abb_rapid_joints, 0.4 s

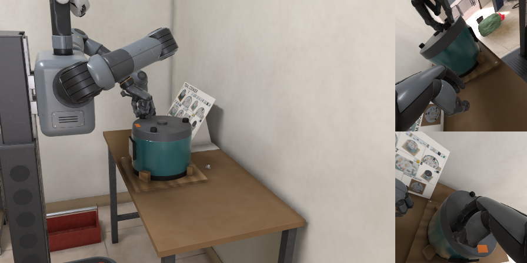R joints 115 13 -90 118 83 -95 150, 356 153 234, 0 -1 -100, 92 -40 0, 26, tips 18 24 123, 25 68 125, 6 65 124, -13 42 57. L joints 60 105 -84 120 135 -44 -79, 410 330 114, 1 0 -100, -17 99 0, 29, tips 17 -24 123, 26 -70 125, 6 -69 124, -13 -40 67. Torso joints 609. Base. Camera 5 -1300 682, 36 87 -33, 93 -37 5
T_ROB_R: MoveAbsJ [114.6,13.4,-89.6,117.7,82.6,-94.9,149.9], vmax, fine, tool0;
T_ROB_R: g_MoveTo 26.2;
T_ROB_R: Set_thumb [17.9,24.2,123.4];
T_ROB_R: Set_index [25.5,68.2,124.7];
T_ROB_R: Set_middle [5.6,65.5,124.1];
T_ROB_R: Set_ring [-13.5,41.8,56.8];
T_ROB_L: MoveAbsJ [60.2,104.5,-84.3,120.0,134.5,-44.3,-78.7], vmax, fine, tool0;
T_ROB_L: g_MoveTo 29.0;
T_ROB_L: Set_thumb [16.7,-24.0,123.4];
T_ROB_L: Set_index [25.6,-69.7,124.6];
T_ROB_L: Set_middle [5.6,-69.2,124.1];
T_ROB_L: Set_ring [-13.1,-40.0,66.6];
Set_torso [609.0];
Set_base [0.0,0.0,0.0];

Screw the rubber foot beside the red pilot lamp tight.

T_ROB_R: MoveAbsJ [114.6,19.3,-92.6,124.8,72.7,-86.2,138.2], vmax, fine, tool0;
T_ROB_R: g_MoveTo 27.5;
T_ROB_R: Set_thumb [16.9,24.3,123.5];
T_ROB_R: Set_index [25.3,68.4,124.7];
T_ROB_R: Set_middle [5.6,68.3,124.1];
T_ROB_R: Set_ring [-13.3,39.8,65.0];
T_ROB_L: MoveAbsJ [60.2,104.4,-84.3,120.1,134.2,-44.1,-78.4], vmax, fine, tool0;
T_ROB_L: g_MoveTo 29.2;
T_ROB_L: Set_thumb [16.6,-23.8,123.4];
T_ROB_L: Set_index [25.8,-69.1,124.6];
T_ROB_L: Set_middle [5.6,-69.4,124.1];
T_ROB_L: Set_ring [-13.2,-40.0,66.7];
Set_torso [609.9];
Set_base [0.1,0.0,0.0];
